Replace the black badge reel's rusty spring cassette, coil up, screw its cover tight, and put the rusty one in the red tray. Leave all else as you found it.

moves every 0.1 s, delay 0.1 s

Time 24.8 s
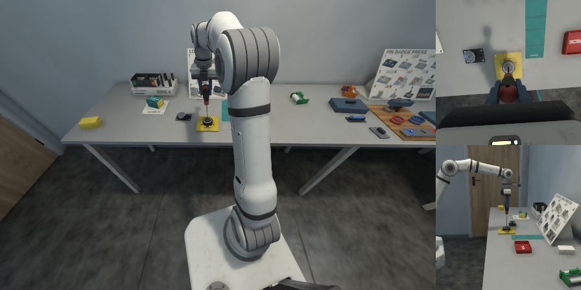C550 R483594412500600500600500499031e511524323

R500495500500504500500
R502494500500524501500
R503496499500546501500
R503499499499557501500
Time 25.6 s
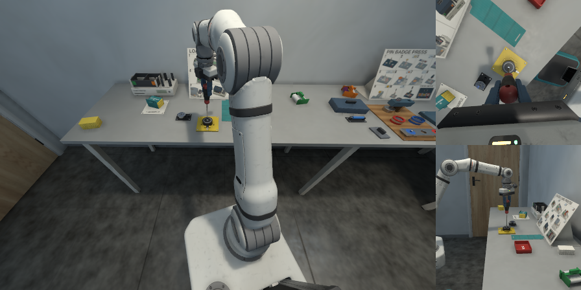C550 R484592411500600500555500417031e512523321

R501501496499560501500
R500500496499560501500
R499500497500560501500
R498499497500560501500
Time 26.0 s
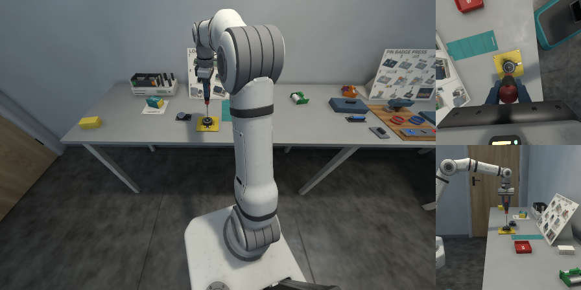C550 R485593410500600500473500404031e512523320

R498499497500560502500
R497499498500560502500
R497500498499560502500
R497500499499561501500
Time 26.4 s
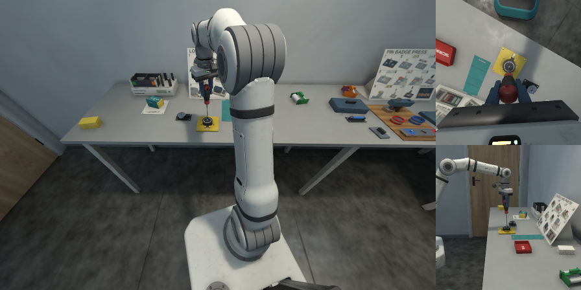C550 R484592409500600500409500458031e512522319

R497500500499561501500
R497500501500560501500
R497500501500560501500
R497500502500560501500
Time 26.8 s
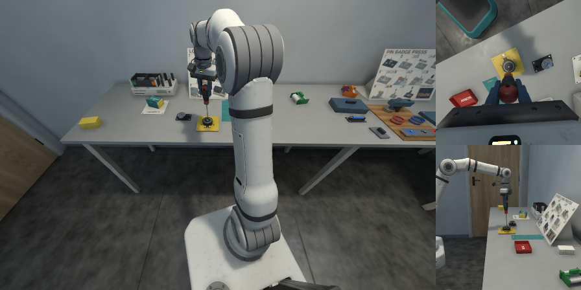C550 R482593409500600500410500543031e511523320

R497499502500560502500
R499500503500560502500
R500500503500556501500
R500504502500536500500
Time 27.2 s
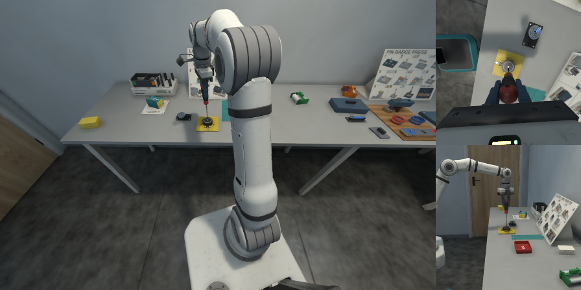C550 R481593410500600500474500597031e511523321

R499506500500511500500
R500506498500479500500
R500506498500454499500
R501506497500441499500
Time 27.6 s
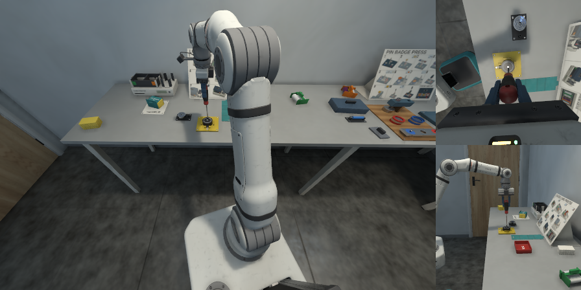C550 R481593410500600501494499600031e511523321

R502506497499439498500
R503506498499438498500
R504505499499438498500
R504505499500439498500
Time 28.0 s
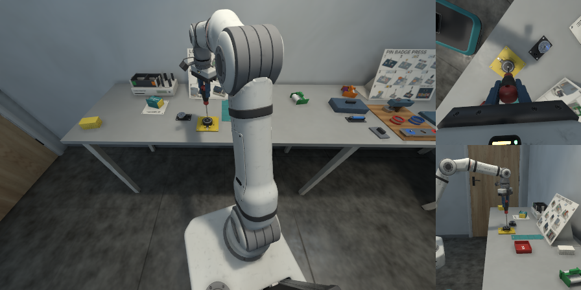C550 R482593409499600501421499562031e511523320

R504506500500439497500
R504505500500438497500
R505505502500438497500
R505505502501439497500
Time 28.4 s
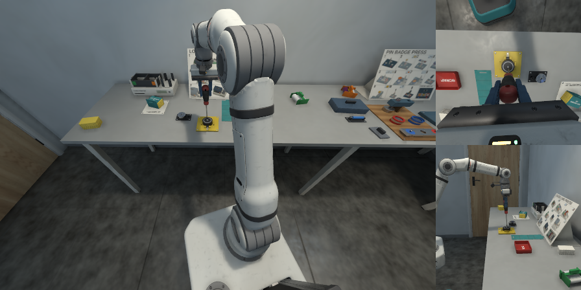C550 R483593409499600500402499480031e512522320

R504505503501439497500
R503505504501439497500
R503505505501439497500
R502505505502438497500
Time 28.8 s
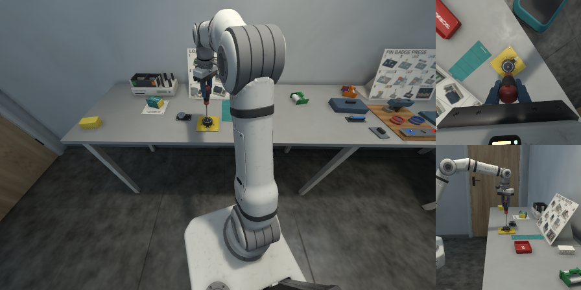C550 R484593409499600499452499412031e512523320

R501505505502438498500
R500505505502439498500
R499505505502439498500
R498505504502438498500
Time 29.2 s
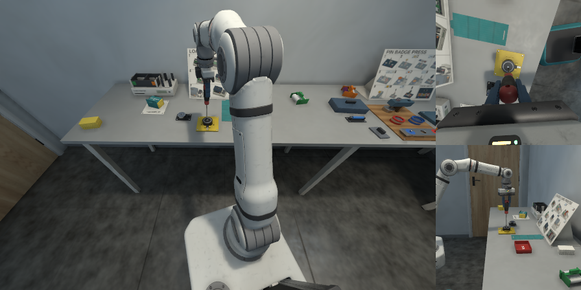C550 R484593411499600499536499407031e512523322

R498505504502438499500
R498506503502439499500
R497506503502443499500
R497506502502462499500
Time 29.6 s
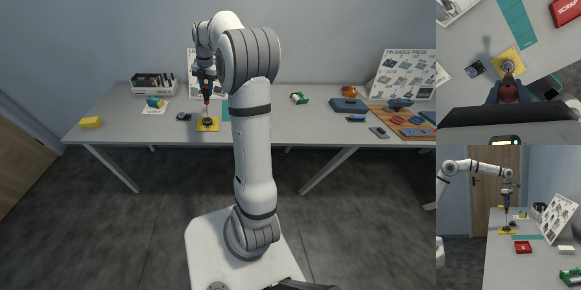C550 R483593411500600499594500467031e511524323

R499506502501484500500
hold
hold
R500501501
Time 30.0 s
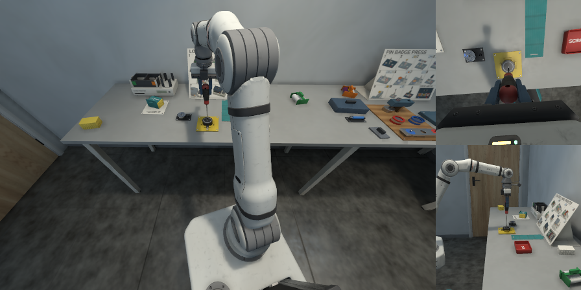C550 R483593412500600499600500499031e511524323

R500496500501503500500
R501493500501523501500
R503491499500545501500
R504493499500557501500
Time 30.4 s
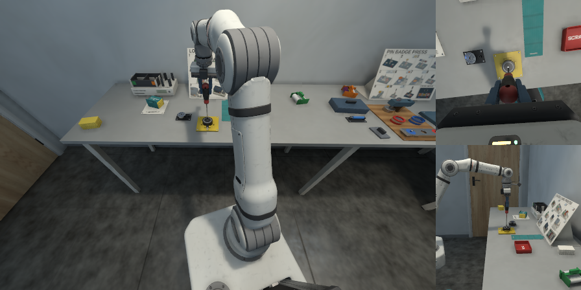C550 R483591411500600500599500487031e511524322

R503494498499559501500
R502493497499560501500
R502493497499560501500
R501494497500559501500
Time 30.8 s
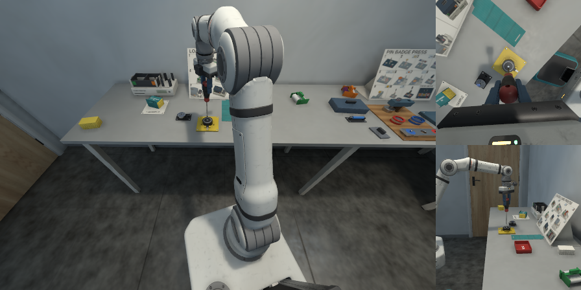C550 R484589411500600500557500418031e512523321

R501493497500559501500
R500493497500559501500
R499494497499560501500
R498495496499560501500
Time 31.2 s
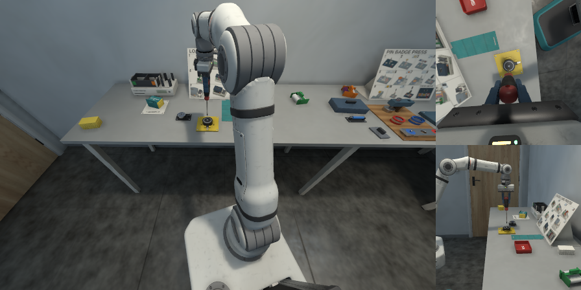C550 R485586410500600500475500403031e512522320

R498497497500560502500
R498498498500559501500
R498499498500555501500
R498500499500536501500
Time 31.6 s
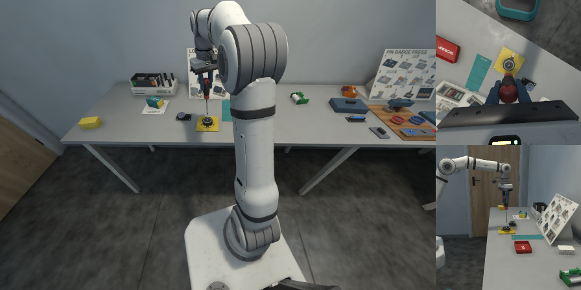C550 R484585408500600500410500456031e512522319

hold
hold
R500500500500500500500
hold
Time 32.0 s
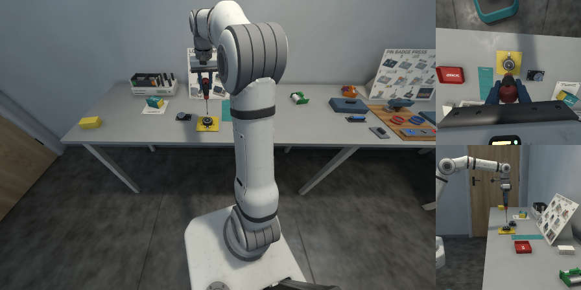C550 R483585408500600500401500486031e512522318

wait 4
R498501499499523501500
R495503499499546501500
R495505500499556501500
R496505501500556501500
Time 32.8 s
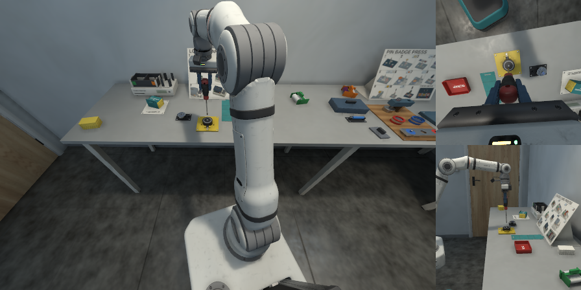C550 R482585408500600500402500518031e512522319

R497505502500556501500
R497504502500556501500
R498504503500556502500
R499504504500556502500
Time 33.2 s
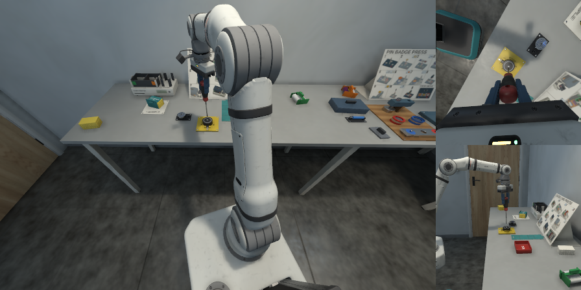C550 R481588409500600500445501583031e511523320

R500505504500556501500
R501505504500557501500
R501505503500557501500
R502504503500555501500
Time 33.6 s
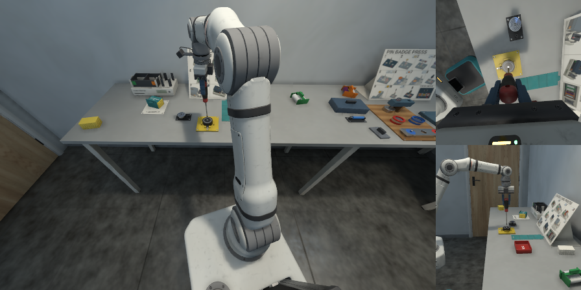C550 R481590410500600500522500597031e511523321

R502505502500546501500
R502504501500534501500
R501502500500519501500
R500501501500507500500
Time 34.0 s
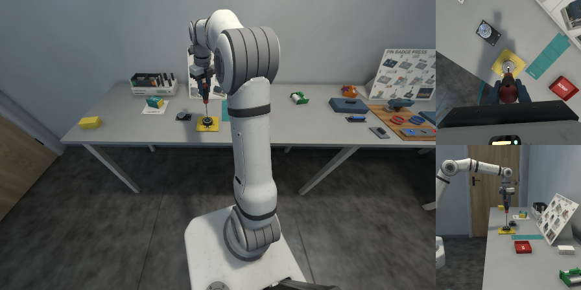C550 R482592411500600501578500563031e511524322

R500500500
hold
hold
hold
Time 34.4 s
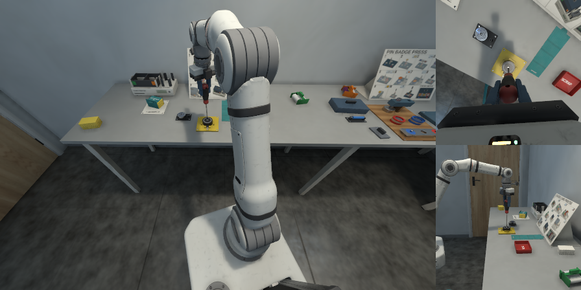C550 R482592411500600501581500558031e511524322

R500500500499500500500
R500502500499501500500
R500504500
R500506500
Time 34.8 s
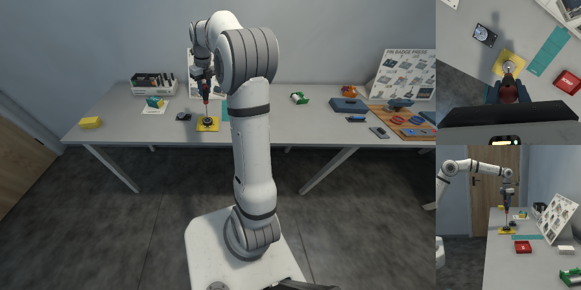C550 R482593411500600500582500557031e511524322

hold
R500504500
hold
hold
R499504499499475499500
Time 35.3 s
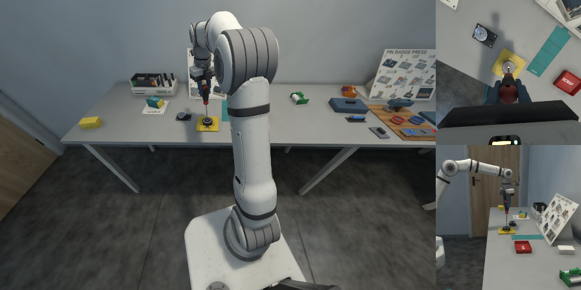C550 R481593411500600500582500557031e511524323

R498504497500451499500
R498504496500440498500
R499504496500439498500
R500504497499439498500
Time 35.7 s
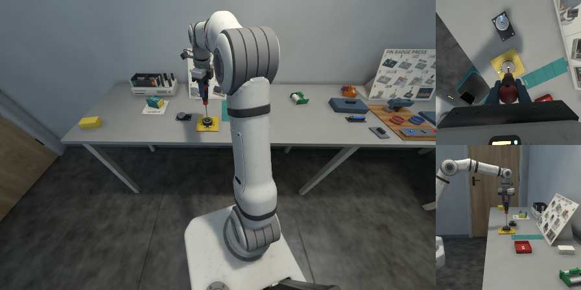C550 R481593410500600500530500595031e510524322

R501504496500439498500
R501503496500439498500
R502503497500439498500
R503503498500439498500
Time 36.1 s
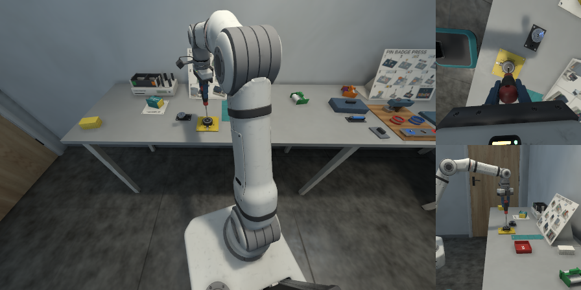C550 R481594409500600500446500584031e511523320

R504503498500439499500
R504503499500439499500
R504503500500439498500
R504503500501439498500
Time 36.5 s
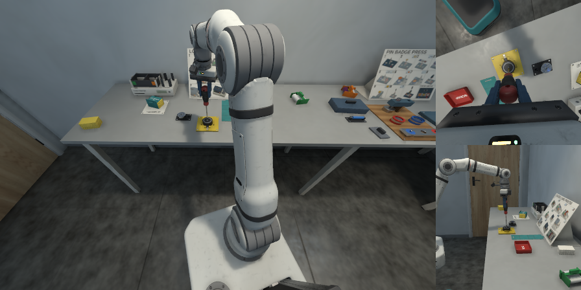C550 R482594408500600500401500514031e511522319

R504503501501439499500
R504503502500438499500
R503503503500438498500
R502503503501439499500
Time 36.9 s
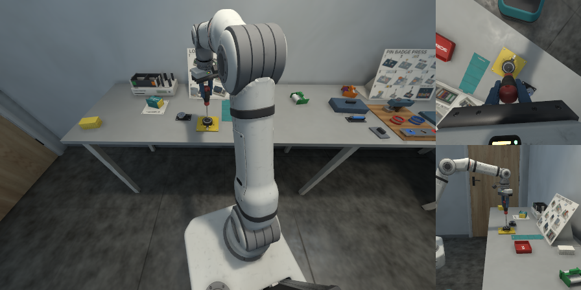C550 R484593408500600500426500432031e512522319

R502503504501439499500
R501503505500439499500
R499503505500439499500
R499503504500439499500
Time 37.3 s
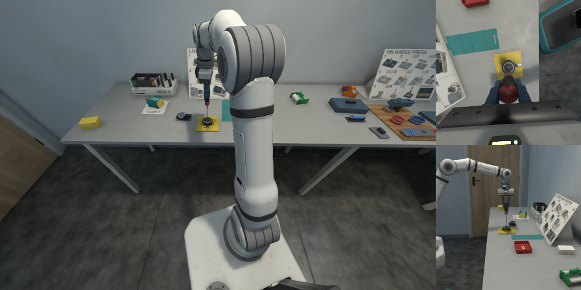C550 R485593410500600500504500400031e512523320

R498503503500439499500
R497503503500439499500
R497503503500439499500
R496503502500439499500
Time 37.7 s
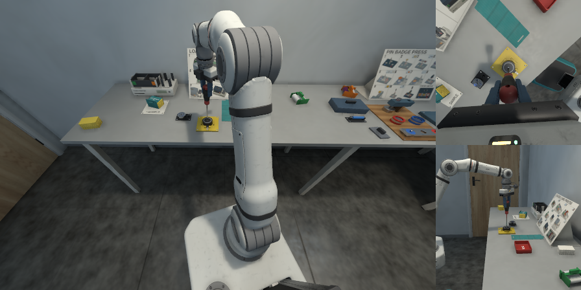C550 R484593411500600500579500439031e512523322

R497503501500443499500
R498503500500463500500
R499503500499485500500
hold
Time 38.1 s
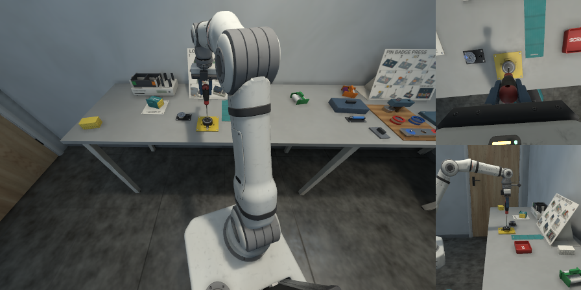C550 R483593412500600500600500499031e511524322

hold
R500499500
R501495500500504500500
R502494499500524501500
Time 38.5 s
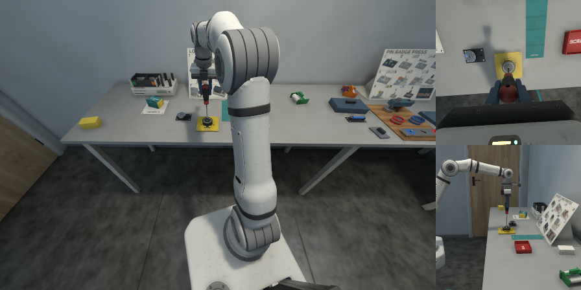C550 R483593412500600500600500499031e511524323

R503496498500546501500
R504499498499557501500
R503500498499559501500
R503500497500560501500
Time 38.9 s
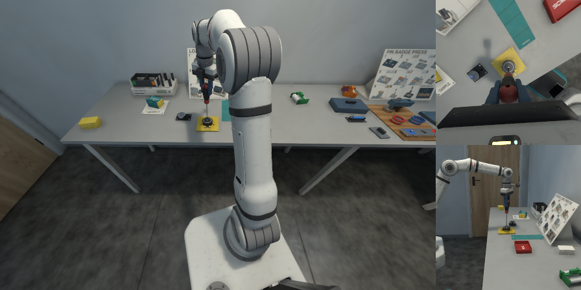C550 R484592411500600500579500439031e512524322

R502500496500560501500
R501500496500560501500
R500500496499560501500
R499499496499560501500
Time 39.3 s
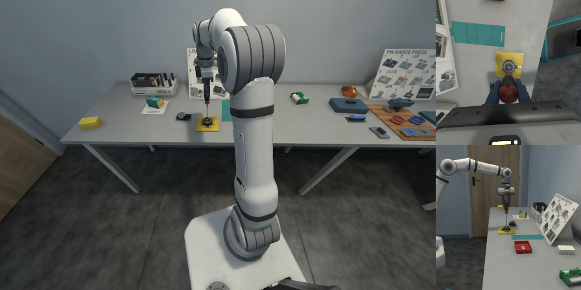C550 R485592410500600500505500400031e512523320

R499499496500560501500
R498499496500560501500
R497500497500560502500
R497501498499560502500
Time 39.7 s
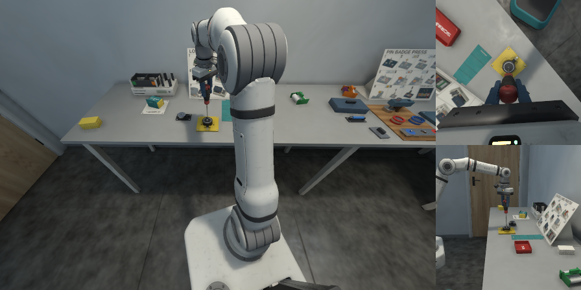C550 R484592408500600501427501431031e512522319

R497500499499561502500
R496500500500561501500
R496500500500560501500
R496500501500560501500
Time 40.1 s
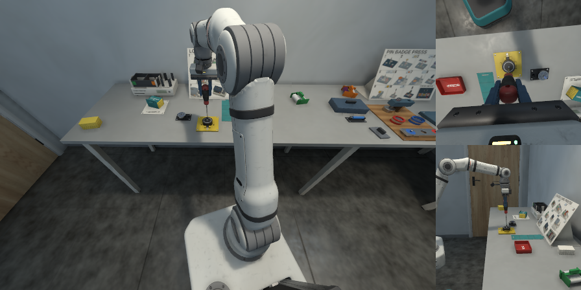C550 R482592408501600500401501511031e512522319

R496499502499560502500
R497500503499560502500
R498499503500560501500
R499499503500560501500
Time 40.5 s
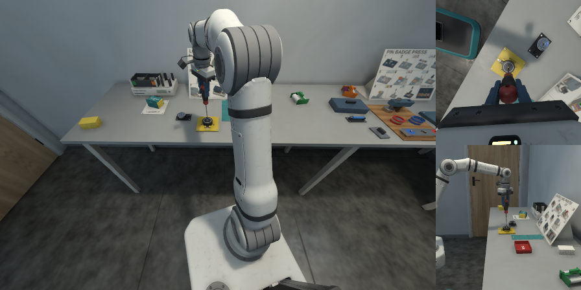C550 R481592409500600499444501583031e511523320

R499500503500556501500
R500504502500537501500
R500506501500511500500
R500505498500478499500
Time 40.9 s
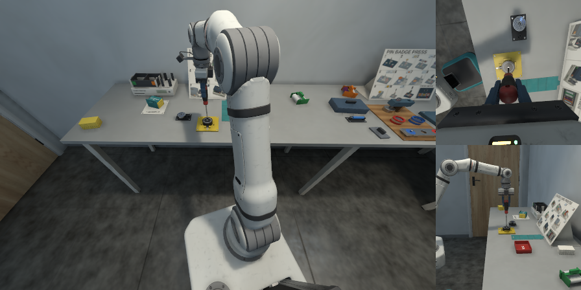C550 R481593410500600500505500600031e510523321

R501503497500454499500
R502503496501442499500
R502503497500439498500
R503503498500438498500
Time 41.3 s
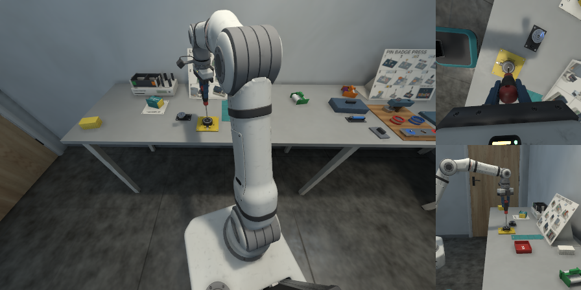C550 R481593409500600500445500583031e511523320

R503503498500438498500
R504503498501439499500
R504503499501439498500
R504503501501439498500
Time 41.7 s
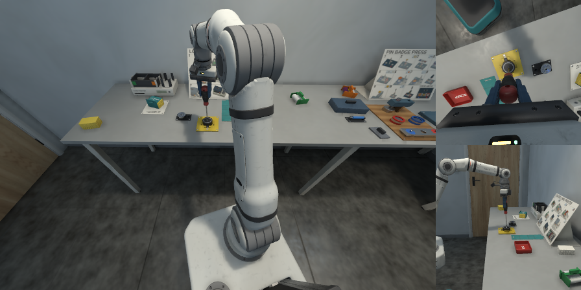C550 R482593408500600500401500512031e511522319

R504503502500439498500
R504503503501438498500
R503503503501438499500
R503503504501439499500
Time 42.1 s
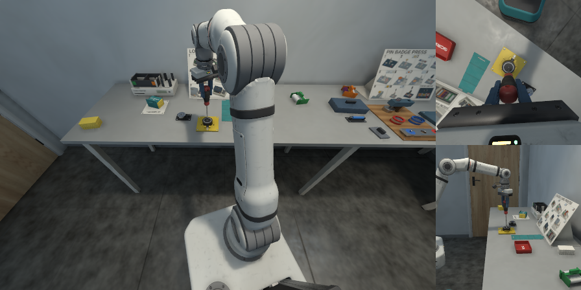C550 R484593408500600500427500432031e512522319

R502503504501439499500
R500503504501439499500
R499503504501439499500
R498503504501438499500
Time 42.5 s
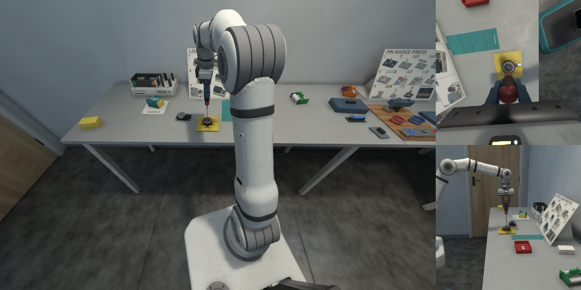C550 R485593410500600500504500400031e512523320

R498503504500438499500
R497503504500439499500
R497503503500439499500
R496503502501438499500
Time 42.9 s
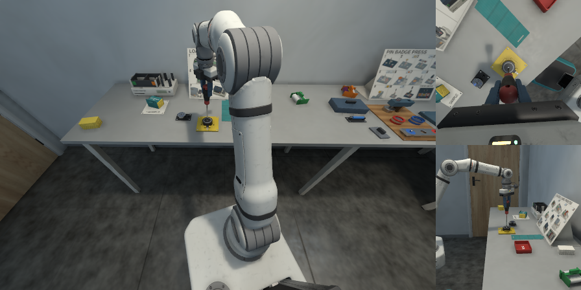C550 R484593411500600500579500439031e512524322

R496503501500442499500
R498503501500463499500
R499503500500485500500
hold
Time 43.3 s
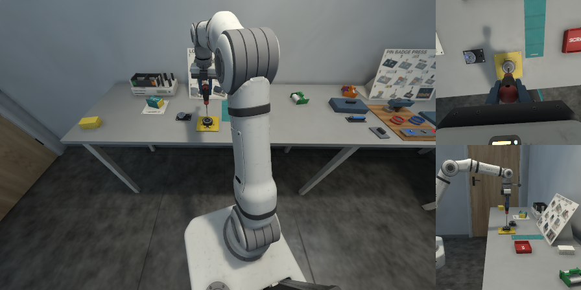C550 R483593412500600500600500499031e511524323

R500503500
R500502500
R500498500
R500494500500503500500
R502494500500523501500
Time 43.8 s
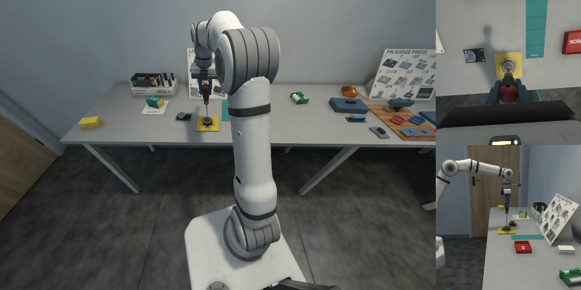C550 R483593411500600500600500499031e511524322

R504497499500546501500
R504500498499558501500
R503500497499560501500
R502499497500560501500
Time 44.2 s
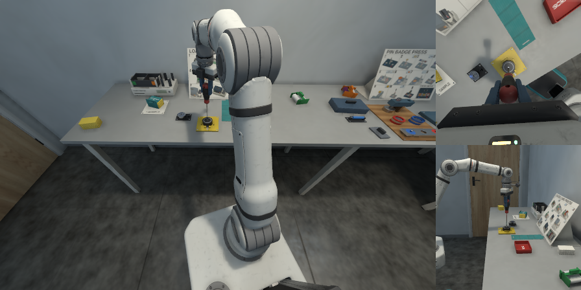C550 R484592411500600500579500439031e512524322

R502499497500560501500
R501500496499560501500
R501500496499560502500
R500500496500560501500
